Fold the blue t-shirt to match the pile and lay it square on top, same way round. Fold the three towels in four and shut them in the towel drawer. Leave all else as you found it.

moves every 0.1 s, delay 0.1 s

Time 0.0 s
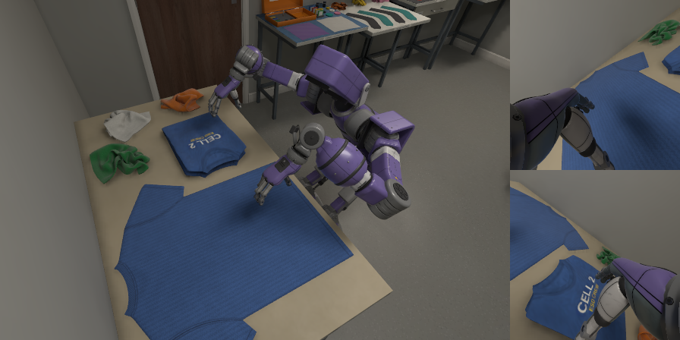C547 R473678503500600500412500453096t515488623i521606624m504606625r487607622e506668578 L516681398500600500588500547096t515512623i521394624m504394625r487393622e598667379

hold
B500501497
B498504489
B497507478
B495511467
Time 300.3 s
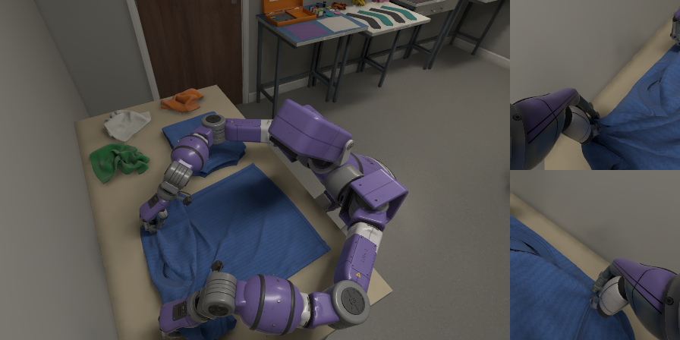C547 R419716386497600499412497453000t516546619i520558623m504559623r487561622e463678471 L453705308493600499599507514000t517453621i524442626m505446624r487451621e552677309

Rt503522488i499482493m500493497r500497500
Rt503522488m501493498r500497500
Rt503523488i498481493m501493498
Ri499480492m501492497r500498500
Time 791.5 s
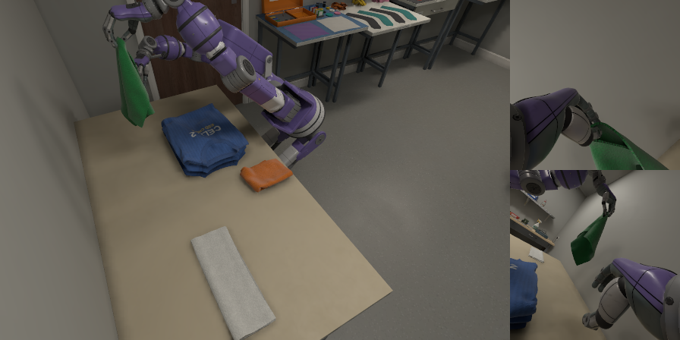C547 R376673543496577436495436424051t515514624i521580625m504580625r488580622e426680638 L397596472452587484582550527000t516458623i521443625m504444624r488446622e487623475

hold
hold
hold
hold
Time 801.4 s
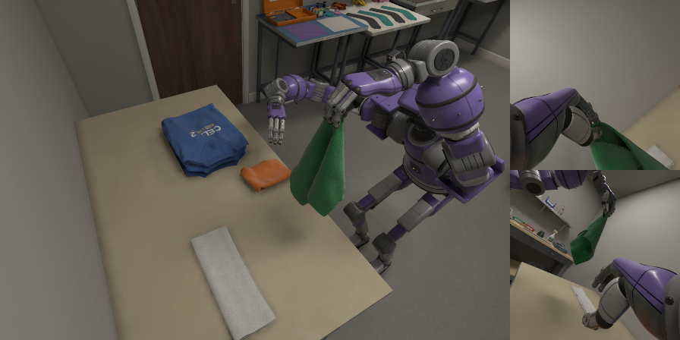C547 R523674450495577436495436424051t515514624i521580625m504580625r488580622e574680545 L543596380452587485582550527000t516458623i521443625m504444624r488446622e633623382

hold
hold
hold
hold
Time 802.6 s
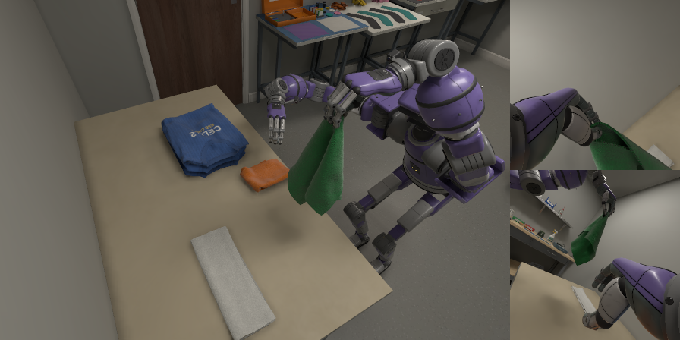C547 R523673450495577436495436424051t515514624i521580625m504580625r488580622e574680545 L543596380452587485582550527000t516458623i521443625m504444624r488446622e633623382

R501501500499502498500t500499500 L500500500500499500500
R501501501498503497500 L500500500500498500500
R501502501498504496500 L500501501500498500500
R502502501497506495500 L500501501500497500500
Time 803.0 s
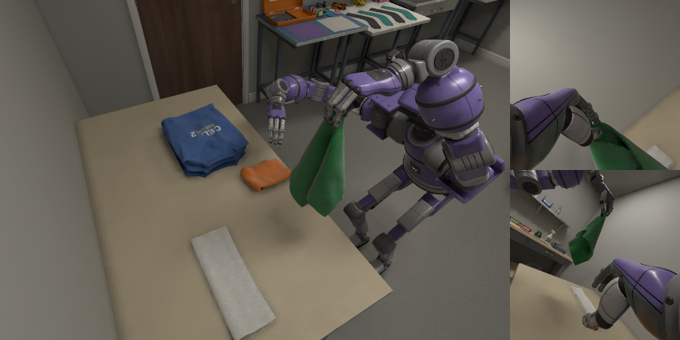C547 R523674450495576435491435425051t514514624i521580625m504580625r488580622e575680546 L543596380453587484582550528000t516458623i521443625m504444624r488446622e633623382

R502502500496507493500i500501500r500501500 L500502500500496500500
R503502500495508492500 L500502500500496500500
R503502499495509491500 L500503500500496500500
R504503499495509491500 L500503499500495500500
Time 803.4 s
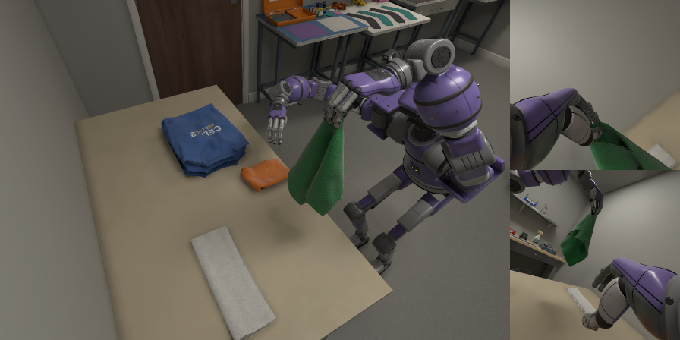C547 R524674450496573432480432429052t514513624i521580625m504580625r488581622e578680550 L543596380453587482581550531000t516458623i521443625m504444624r488446622e633623382

R504503498494509491500m500501500 L500503499500495500500
R504503497494509491500 L500503500500495500500
R505503496495509491500 L500504500500495500500
R505503496495509491500 L501505499500496500500
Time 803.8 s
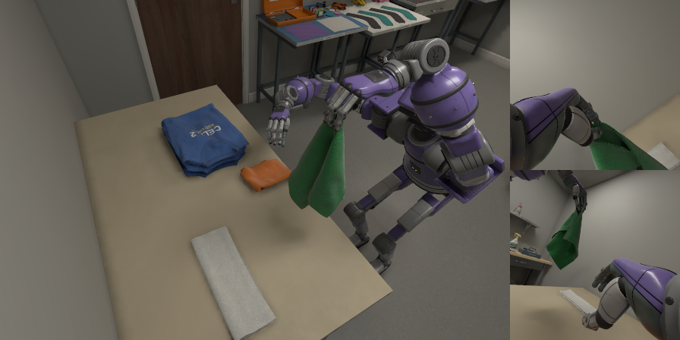C547 R525675449496567426461431439052t514513624i521581625m504581625r488581622e582680554 L543598380455587479578550537000t516458623i521443625m504444624r488446622e633623383

R505503495495510491500t501499500 L501505499500496500500
R505502494495510491500 L500505499500495500500
R505502494495510491500 L500505499500495500500
R505502494495509491500 L500506499500495499500e495505501
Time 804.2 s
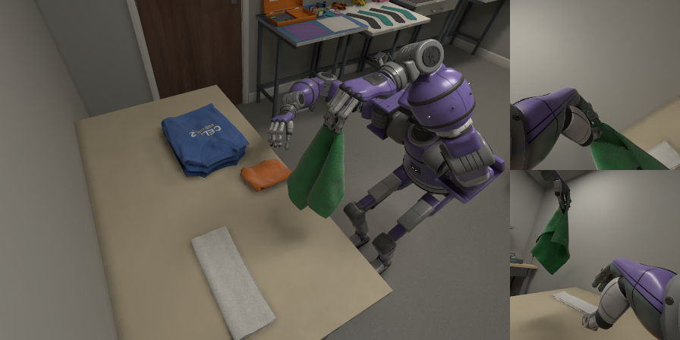C547 R527676447494563422445433451053t515513624i521581625m504581625r488581622e584678556 L543600379456586476575550542000t516458623i521443625m504444624r488446622e633624382

R505502494495508491500i500501500r500501500 L501505498500496500500e493506499
R506502493495509491500 L500506499500496500500e496505499
R506502492494510491500 L500506498500495500500
R506501491494510491500 L501506498500495500500
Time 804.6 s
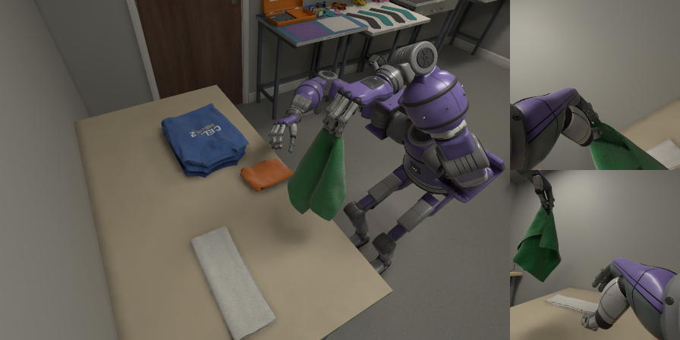C547 R530677444492558419431438463054t515513624i521581625m504581625r488582622e585678557 L543602379458587473573550547000t516458623i521443625m504444624r488446622e631626381

R505501491494510490500t500499500m500501500 L501506499499495500500
R505501491494510490500 L500507498500495500500
R506501491494510491500 L500507498500495500500
R507501490494509491500 L500507498500495500500
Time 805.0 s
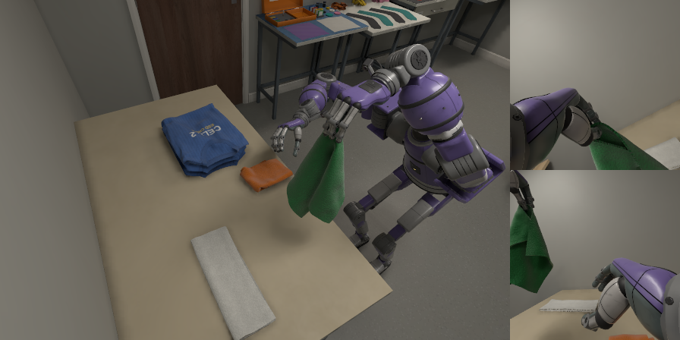C547 R532677441488553416419446478054t515512624i521581625m504582625r488582622e583680556 L544605378460586470569550552000t516458623i521443625m504444624r488446622e630627381

R507501489494509491500 L501508498500495499500
R507501489495509491500 L501508498500496499500
R507501489495510491500 L500508498500496500500
R508501489495510490500 L500508497500495500500
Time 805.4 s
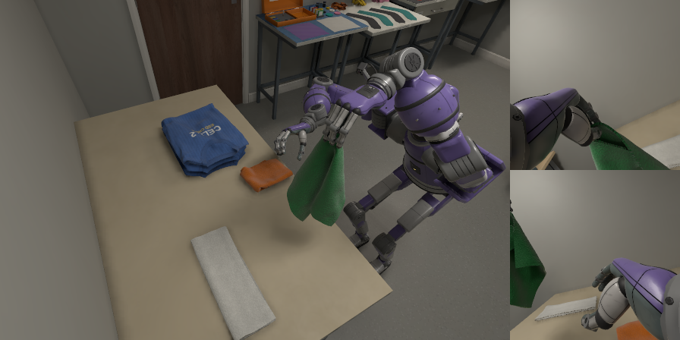C547 R534678437483548414412454491055t515512624i521581625m504582625r488582622e580683552 L544608377462587468566550556000t516458623i521443625m504444624r488446622e630628380

R508501488495510491500i500501500r500501500 L501508497500495500500
R508501488495509491500 L501508498500495500500
R507501488495509491500 L501508497500495500500
R507501487494509491500 L500509497500495500500
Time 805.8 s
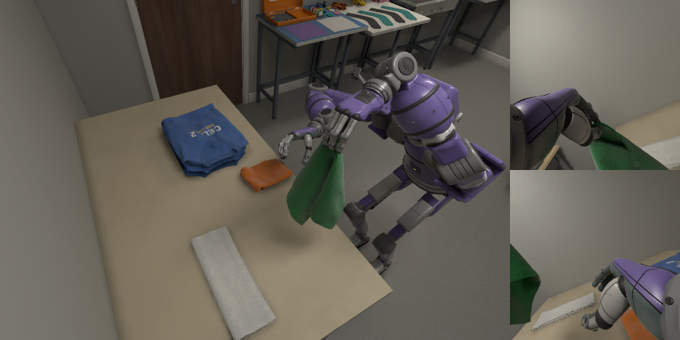C547 R537678432477544413406467509055t515512624i521582625m504582625r488583622e573686544 L544611376464587465562550561000t516458623i521443625m504444624r488446622e629629379

R507501487494509491500t500499500 L500509498500496500500
R508501486495509491500 L501509498500495500500
R508500487495509491500 L501508497500495500500
R509500486495510491500 L501508497500495500500
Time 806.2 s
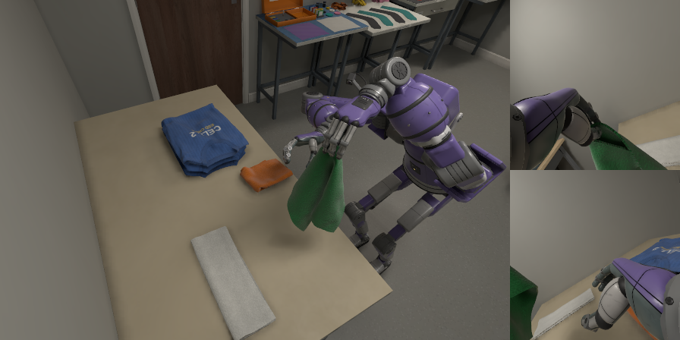C547 R540678427471540413405481523056t515511624i521582625m504582625r488583622e567690532 L544615374467586463557550565000t516458623i521443625m504444624r488446622e628631379

R508501487495510491500 L501509497500496500500
R505501490497506494500e493510471 L500506498500497500500
R502500496499502497500e500521481
Re504530484 L500500501
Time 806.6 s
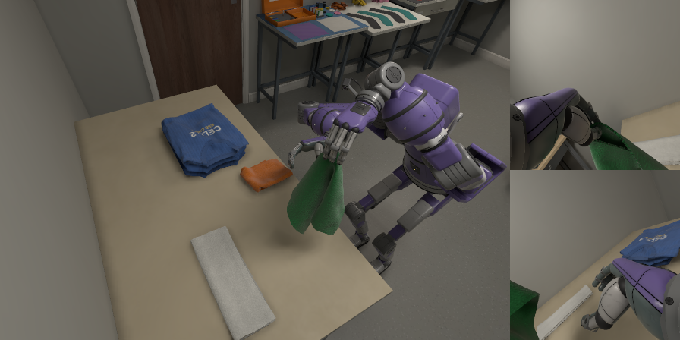C547 R543678422465538414407494535056t515511624i521582625m504582625r488583622e562693518 L545618373468586461554550568000t516458623i521443625m504444624r488446622e627632378

Re507533482
Re508533480
Re510534478
R500501498499502500500m500501500r500501500e510531475 L500501500500499500500
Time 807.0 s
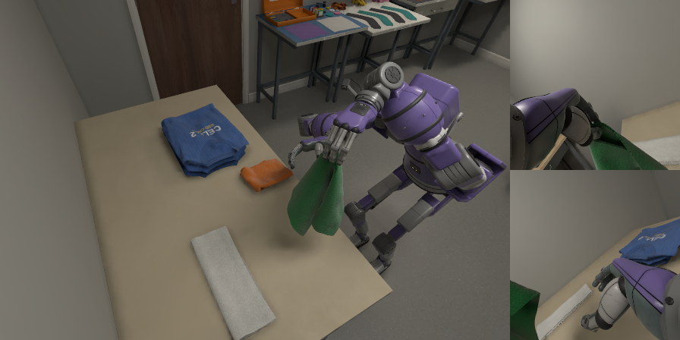C547 R543678422465539414407495536056t515511624i521582625m504582625r488583622e564705511 L545618373469586460553550568000t516458623i521443625m504444624r488446622e627632378

R503501494498505498500e506518470 L500503499500497500500
R507501488496509497500 L500507498500494500500
R509500484496512499500 L500510497500491500500
R509500482496513501500 L500511497500488500500
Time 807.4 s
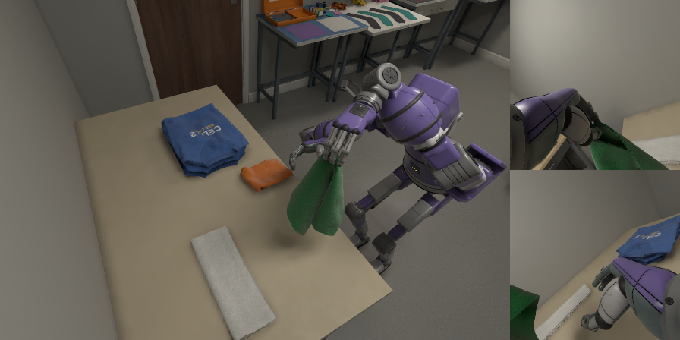C547 R544678419461537416409499541056t515511624i521582625m504583625r488584622e567714499 L545620373471586459550550570000t515458623i521443625m504444624r488446622e627632379

R509499481496513503500e505501460 L501511497500488500500
R509499479497513504500e528526443 L501511497500488500500
R509500478497513503500e536530441 L501511496500488500500
R509503477497514502500e534521448 L500513495500488500500
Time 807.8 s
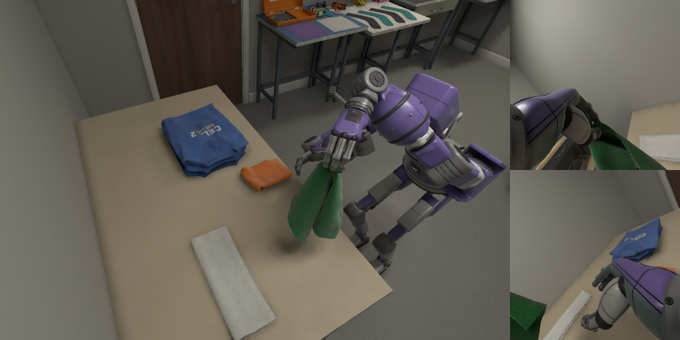C547 R547677412445531422418498557057t515511624i521582625m504583625r488584622e571717481 L545624371478586455538550578000t515458622i521443625m504444624r488446622e624633382

R509501476497514503500e527508456 L500514495500487499500
R509500474497514503500e527503460 L500514495500487499500
R509499472497514503500e526498462 L501514495500487500500
R509499472496514504500e524495465 L502514494499488500500
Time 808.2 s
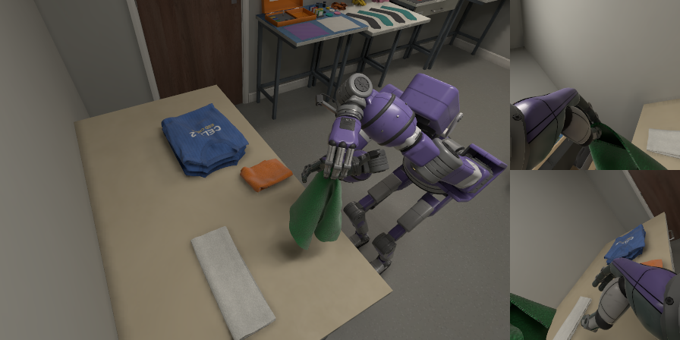C547 R550678403430527433431499572057t515511624i521582625m504583625r488584622e583723461 L546630369487587452524550583000t515458622i521443625m504444624r488446622e620635387

R509500473497512503500e522494469 L500514495500489500500e494503510
R508499477497510503500e519492474 L500512495500490500500e496500511
R507499480498509502500e517492478 L500510497500492500500e497499511
R505500485498507502500e514494483 L501508497500493500500e497501508
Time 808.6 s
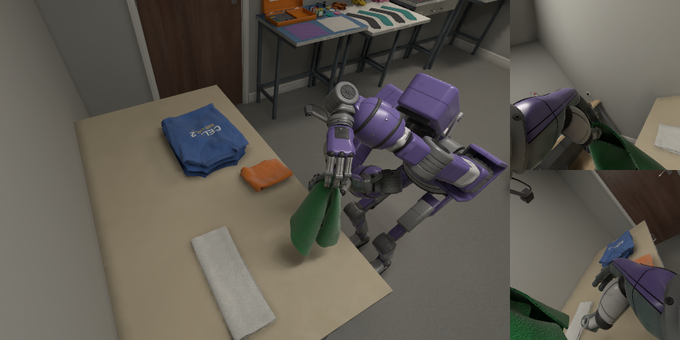C547 R553677392418521446445499583057t515511624i521582625m504583625r488584622e592720448 L546635367494587450510550586000t515458622i521443625m504444624r488446622e618637391

R504500488498505501500 L500506498500495500500m500504499e497501507
R503500492499504501500 L500504498500496500500e499501506
R501500496 L500502499
R500500498
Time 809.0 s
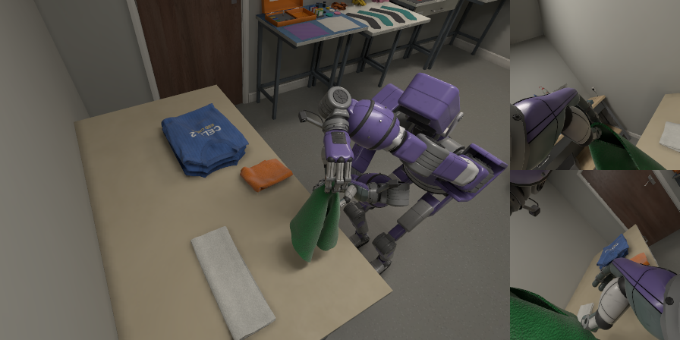C547 R555677387414518452451500587057t515511624i521582625m504583625r488584622e597717443 L547638366498587450504550587000t515458622i521443625m504444624r488446622e616637394

hold
Lr500501500
hold
hold
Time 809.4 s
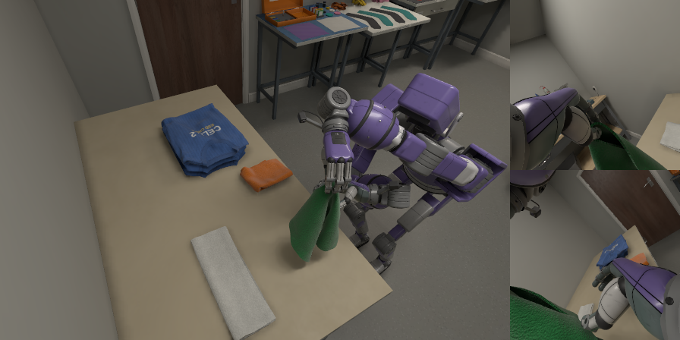C547 R555677387413518453453500588057t515511624i521582625m504583625r488584622e597717442 L547638366498587450503550587000t515458622i521443625m504444624r488447622e616637395

hold
hold
hold
hold
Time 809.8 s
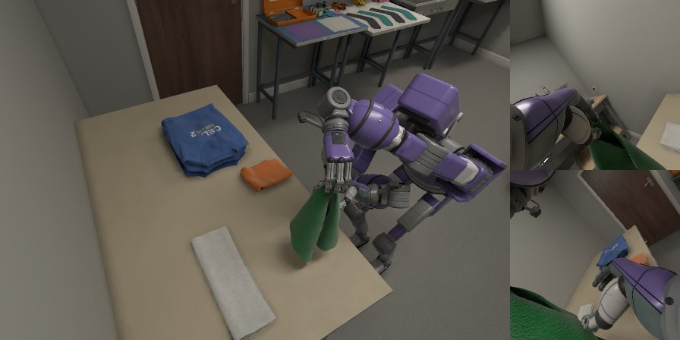C547 R555677387413518453452500588057t515511624i521582625m504583625r488584622e597717442 L547638366498587450503550587000t515458622i521443625m504444624r488447622e616637395

hold
hold
hold
hold
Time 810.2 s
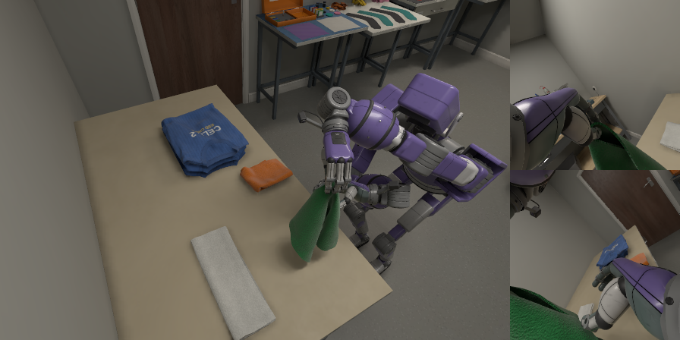C547 R555677387413518453452500588057t515511624i521582625m504583625r488584622e597717442 L547638366498587450503550587000t515458622i521443625m504444624r488447622e616637395

hold
hold
hold
hold
hold
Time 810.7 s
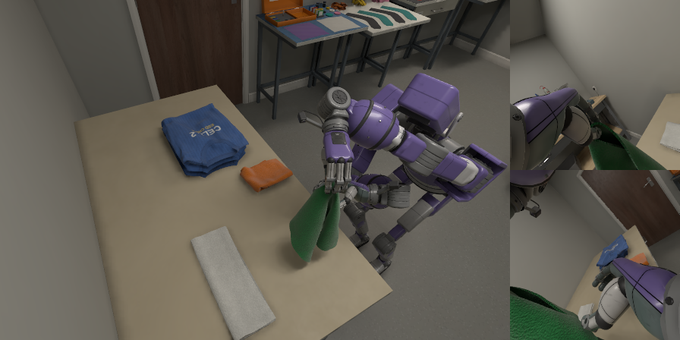C547 R555677387413518453452500588057t515511624i521582625m504583625r488584622e597717442 L547638366498587450503550587000t515458622i521443625m504444624r488447622e616637395

hold
hold
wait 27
R499501502499499501500t500498500i500502500m500502500r500501500
R497501505499497501500i500503500r500502500e493504508
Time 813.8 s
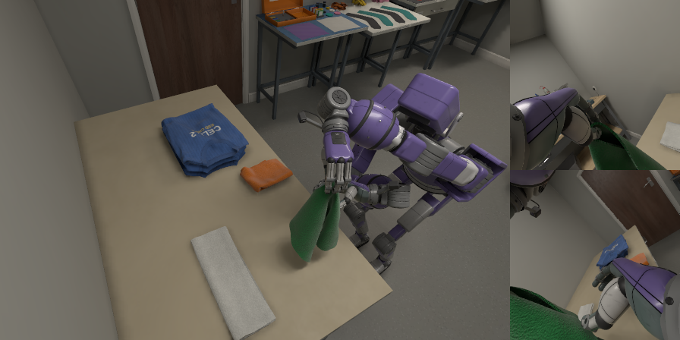C547 R555677387413518453452500588057t515511624i521582625m504583625r488584622e597717442 L547638366498587450503550587000t515458622i521443625m504444624r488447622e616637395

R493502508499496502500t500496500i500504500m500504500r500504500e488506514
R491503510498495502500t500498500i500502500m501502500r500502500e485507518
R490504509498494503500t500494500i500505500m501505500r500505500e485508520
R490503508498493503500t500498500i500502500m500502500r500502500e485507521
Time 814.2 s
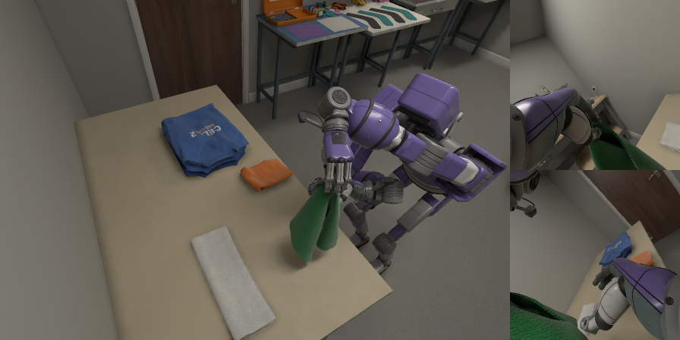C547 R552678390416514447447501585064t515508624i521586625m504586625r488587622e593719447 L547638366498587450503550587000t515458622i521443625m504444624r488447622e616637395

R490503506498493503500t500494500i500506500m500506500r500506500e485505520
R490503505498493502500t500498500i500502500m500502500r500502500e486504519
R490502502498494502500t500493500i500507500m500507500r500507500e487502517
R491501500498494502500t500498500i500502500m500502500r500502500e488499514
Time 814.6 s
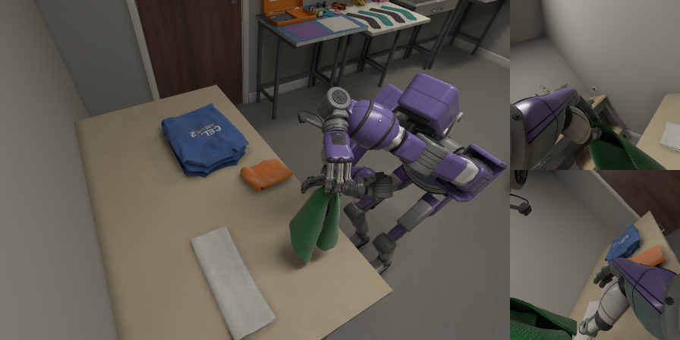C547 R548679392421509439439501579074t515503624i521591625m504591625r488592622e587722456 L547638366498587450503550587000t515458622i521443625m504444624r488447622e616637394

R491500497499496502500t500494500i500506500m500506500r500506500e489496510
R490500495t500497500i500502500m500502500r500502500e492494504
R488500493t500494500i500505500m500505500r500505500e495493500
R488500493t500498500i499502500m500503500r500502500e497495498
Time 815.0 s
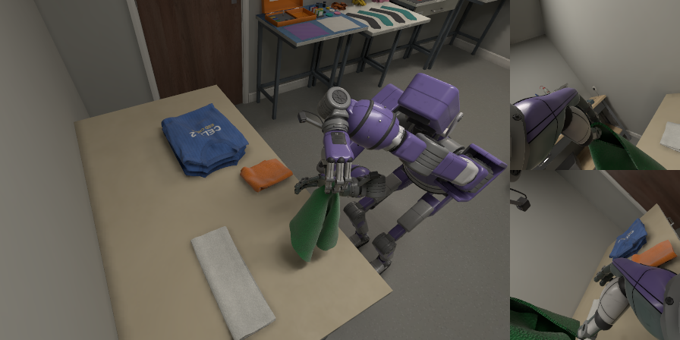C547 R544679390424507435435500576086t515496624i522597626m504597625r488597622e583720460 L547638366498587450503550587000t515458622i521443625m504444624r488447622e616637395

R489500493t500496500i499504500m500505500r500505500e498496498
R489500493i500502500m500503500r500503500e498496498
R489499493t500497500i500503500m500504500r500504500e497494498
R489500493m500502500e495492499
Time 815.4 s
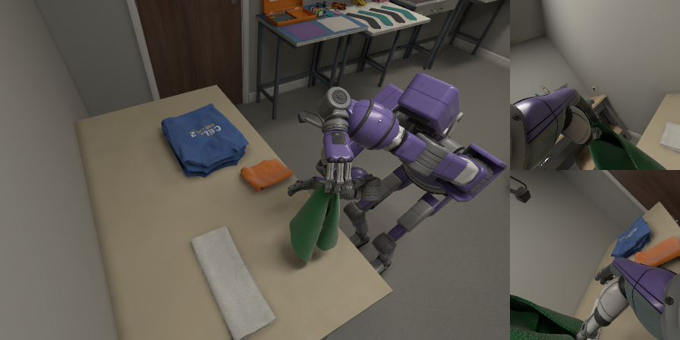C547 R540679388424507435435500576095t515492624i521602625m504602625r488602622e581718459 L547638366498587450503550587000t515458622i521443625m504444624r488447622e616637395

R489500493e496493499
R489500493e497494498
R489501493e497493498
R489500493e495492499
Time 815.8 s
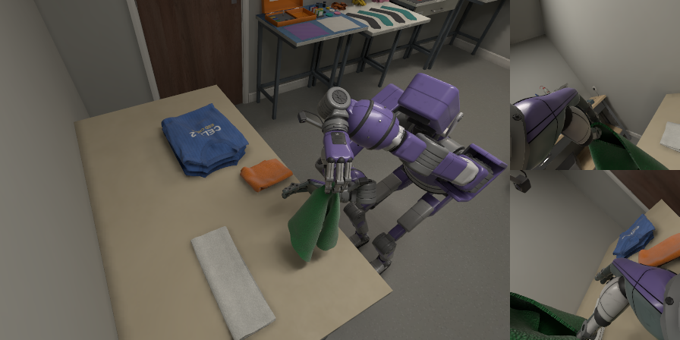C547 R535679384424507436435500576096t515491624i521602626m504603625r488604622e580716458 L547638366498587450503550587000t515458622i521443625m504444624r488447622e616637395

R491500495e496493499
R494500496
R496500498
hold
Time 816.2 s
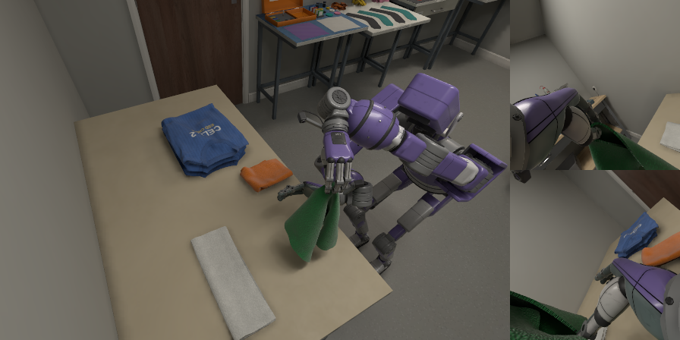C547 R531679382424507435435500576096t515491624i521602626m504603625r488604622e579713458 L547638366498587450503550587000t515458622i521443625m504444624r488447622e616637395

R500500500
hold
hold
hold
hold
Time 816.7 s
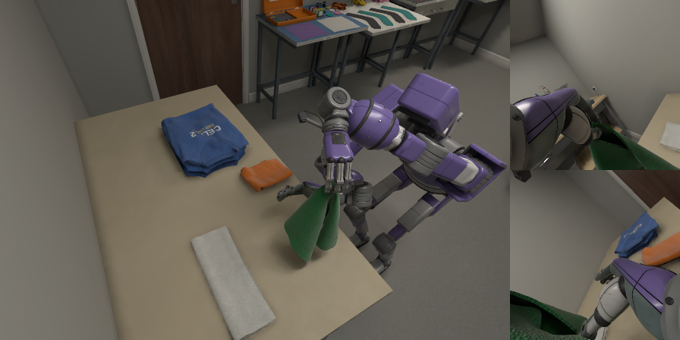C547 R531679382424507435435500576096t515491624i521602626m504603625r488604622e579713458 L547638366498587450503550587000t515458622i521443625m504444624r488447622e616637395

hold
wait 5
R503499502500499500500
R506499503500497500500
R508500504500496500500
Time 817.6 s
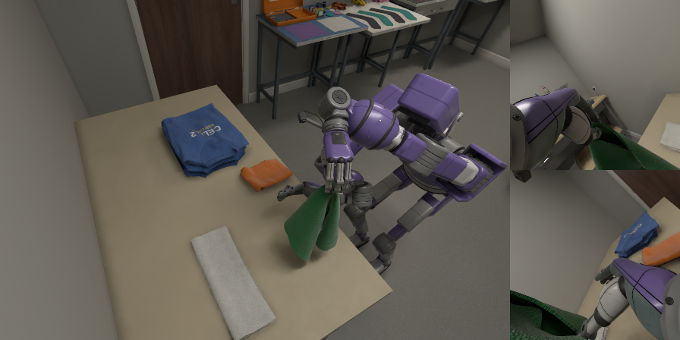C547 R531679382424507435435500576096t515491624i521602626m504603625r488604622e579713458 L547638366498587450503550587000t515458622i521443625m504444624r488447622e616637395

R508500502501495500500
R506500498500493500500
R503499495500492500500
R500500493500493500500
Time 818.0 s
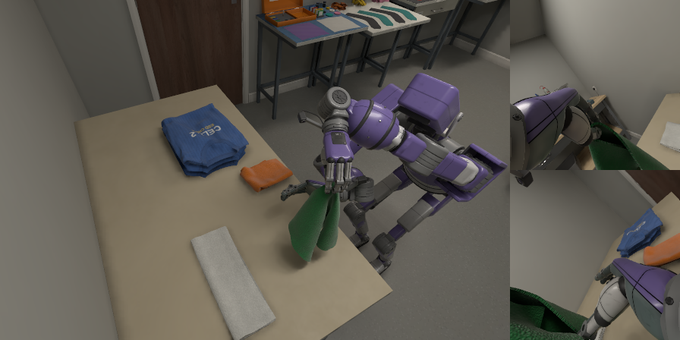C547 R535679383429507430429500571096t515491624i521602626m504603625r488604622e578715461 L547638366498587450503550587000t515458622i521443625m504444624r488447622e616637395

R498500493500494500500
R495500493500496500500
R493500494500498500500
R492500495e497495500
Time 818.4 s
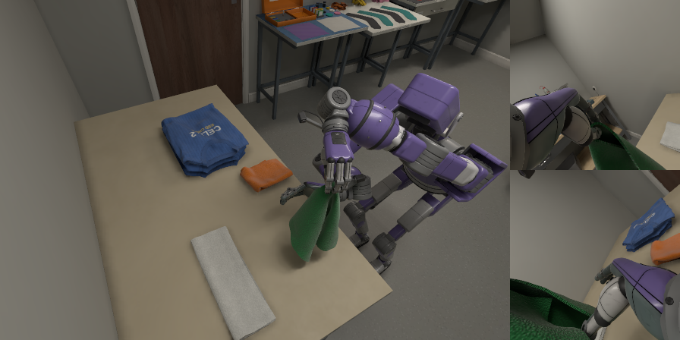C547 R535679380435507424424500565096t515491624i521602626m504603625r488604622e578716462 L547638366498587450503550587000t515458622i521443625m504444624r488447622e616637395

R492500495
R492500496
R493500495
hold
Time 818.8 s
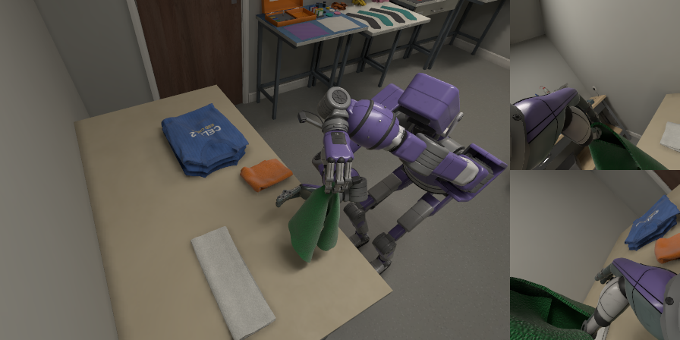C547 R531679378436507424423500564096t515491624i521602626m504603625r488604622e577714461 L547638366498587450503550587000t515458622i521443625m504444624r488447622e616637394

R498500499
hold
hold
hold
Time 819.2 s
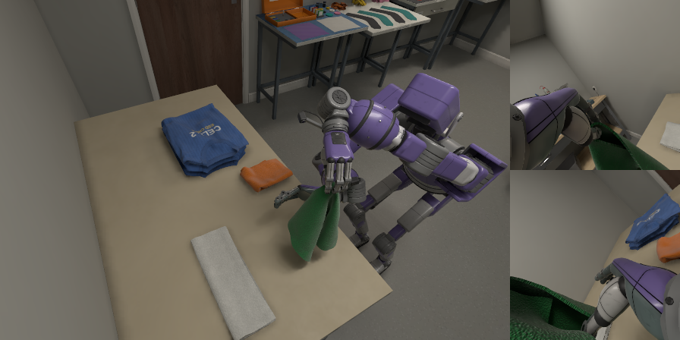C547 R530679377436507424423500564096t515491624i521602626m504603625r488604622e577713461 L547638366498587450503550587000t515458622i521443625m504444624r488447622e616637394

hold
hold
hold
hold
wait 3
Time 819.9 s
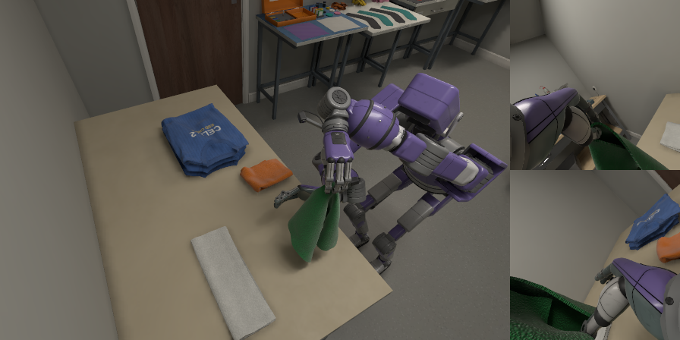C547 R530679377436507424423500564096t515491624i521602626m504603625r488604622e577714461 L547638366498587450503550587000t515458622i521443625m504444624r488447622e616637394

hold
hold
hold
R502500501500502500500t500503501m500499500
R504499502500504500500t500505501i500497500m500496500r500496500
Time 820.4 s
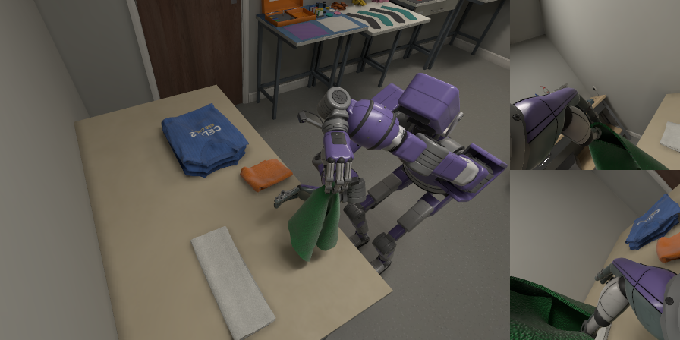C547 R530679377436507424423500564096t515491624i521602626m504603625r488604622e577714461 L547638366498587450503550587000t515458622i521443625m504444624r488447622e616637394

R504499502500506500500t500505501i500497500m500495500
R504499501500506500500t500504500i500496500m500495500r500496500
R504500501500506500500t500503500i500498499m500495500r500496500e501494493
R504500501500506501500i500498498m500495500r500494500e499492494
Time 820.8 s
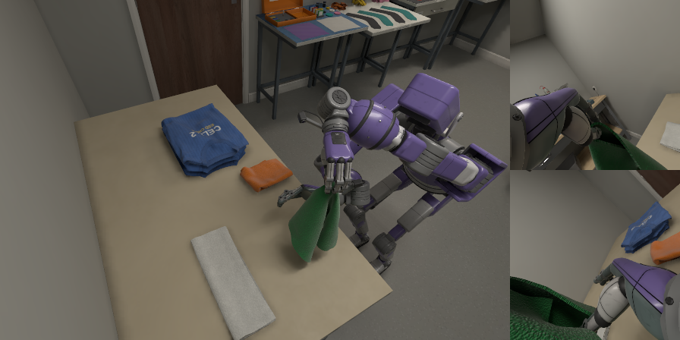C547 R531679378430507429429500570084t515497625i520593628m504598625r488600622e578713458 L547638366499587450503550587000t515458622i521443625m504444624r488447622e616637394

R503500501500506500500t500503500i501505498m500495500r500496500e498491494
R503500501500506500500t500505500i501512497m500495500r500496500
R503499500500506500500t500508499m500495500r500496500e500491493
R503500500500506500500t500504500m500495500r500494500
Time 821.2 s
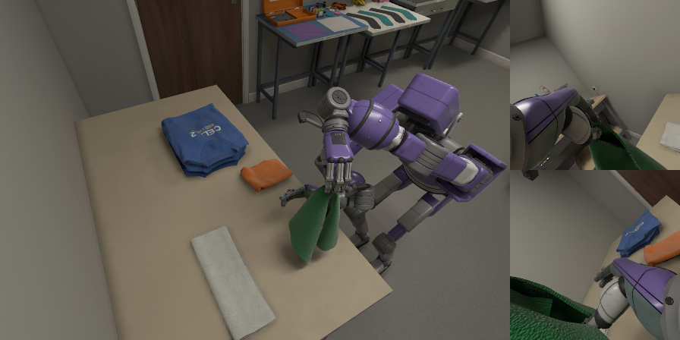C547 R532679379424507435435500576080t515502625i521601625m504591625r488594622e578710456 L547638366499587450503550587000t515458622i521443625m504444624r488447622e616637395

R502500500500505500500t500503500m500495500e499489494
R501500500500505500500t500504500m500495500r500494500e498489495
R501499500500504500500t500503500m500495500e498490496
R502500499500503500500t500505500m500495500r500494500e499492496
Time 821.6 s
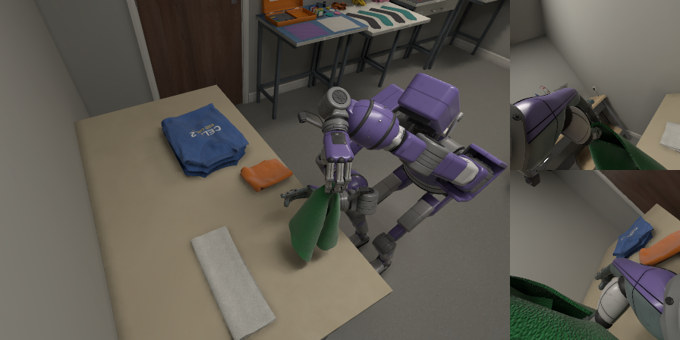C547 R533678379420506440440500580073t515506625i521604625m504586625r488588622e578706453 L547638366498587450503550587000t515458622i521443625m504444624r488447622e616637395

R502500499501502500500t500508500m500495500r500495500e499492497
R501500499501502500500t500505500m500495500r500495500e499492497
R501500498500502499500t500508500m500495500r500495500e500493496
R502501498500502499500t500504500m500495500r500495500e500493495
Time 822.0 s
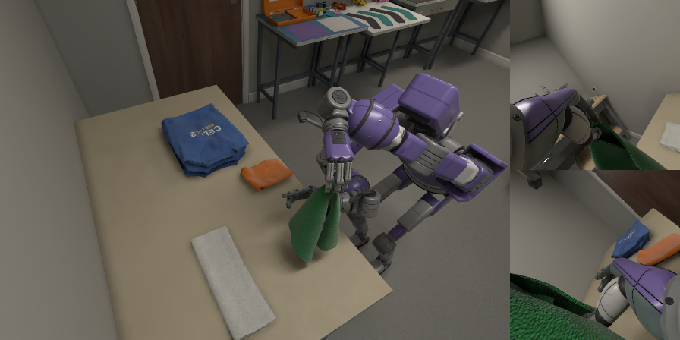C547 R533678378418507444444499583062t515514625i521604625m504579625r488580622e577703452 L547638366498587450503550587000t515458622i521443625m504444624r488447622e616637394

R502500498500502500500t500507500m500495500r500495500e499492496
R502499498500502500500t500504500m500495500r500495500e500491495
R502500497500502500500m500495500r500494500e501492495
R502500496500503500500t500504500m500495500r500494500e502492494
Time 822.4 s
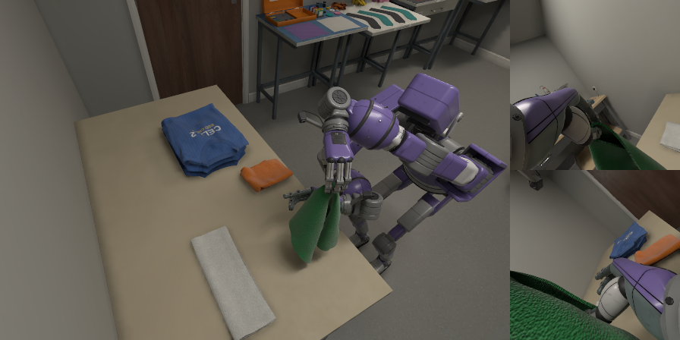C547 R534679378416507446446500584052t515521625i521604625m504572625r488574622e577700450 L547638366498587450503550587000t515458622i521443625m504444624r488447622e616637395

R502500496t500508500m500495500r500494500e502492494
R502500497500502500500t500504500m500495500r500495500e502492495
Rt500504500
R501501499t500502499i500497501r500512500
